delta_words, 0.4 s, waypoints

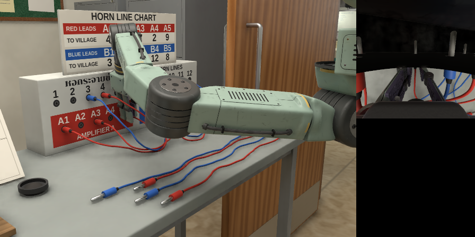R -147 252 1051, -1 93 36, 62 -28 74, 18. Base. Camera 324, 0 25 97, 100 1 0

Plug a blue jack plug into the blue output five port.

R right 10 up 86 near 26 tipnear 1 cw 4 open 5 B500500500
